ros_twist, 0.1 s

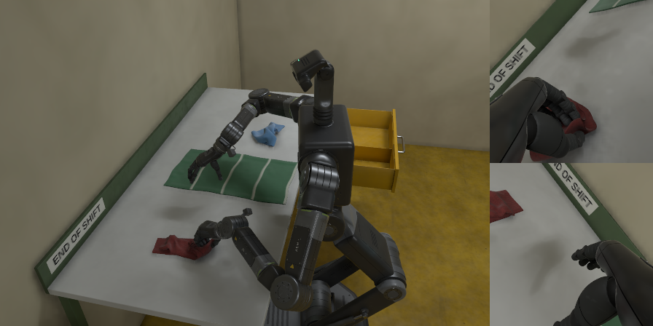R 446 -113 931, 9 3 -100, 95 30 9, 96, tips 15 -12 123, 21 106 124, 4 106 125, -12 106 122, -28 104 102. L 399 132 821, 18 -11 -98, -83 51 -22, 15, tips 15 -32 125, 21 -61 125, 4 -62 126, -13 -62 122, -28 -63 109. Base. Camera 101 1240 1932, 11 -82 -56, -99 -10 -5

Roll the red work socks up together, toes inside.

right_twist: {linear: {x: 0.000, y: 0.000, z: 0.000}, angular: {x: 0.00, y: 0.00, z: 0.00}}
right_gripper: {position: 0.096}
right_thumb: {thumb_x: 0.000, thumb_y: 0.000, thumb_z: 0.000}
right_index: {index_x: 0.000, index_y: 0.000, index_z: 0.000}
right_middle: {middle_x: 0.000, middle_y: 0.000, middle_z: 0.000}
right_ring: {ring_x: 0.000, ring_y: 0.000, ring_z: 0.000}
right_little: {little_x: 0.000, little_y: 0.000, little_z: 0.000}
left_twist: {linear: {x: 0.008, y: -0.006, z: -0.002}, angular: {x: 0.00, y: 0.00, z: 0.00}}
left_gripper: {position: 0.005}
left_thumb: {thumb_x: 0.005, thumb_y: -0.025, thumb_z: -0.006}
left_index: {index_x: 0.000, index_y: 0.013, index_z: 0.000}
left_middle: {middle_x: 0.000, middle_y: 0.016, middle_z: 0.001}
left_ring: {ring_x: 0.000, ring_y: 0.012, ring_z: 0.000}
left_little: {little_x: -0.001, little_y: 0.016, little_z: 0.000}
cmd_vel: {linear: {x: 0.000, y: 0.000}, angular: {z: 0.00}}
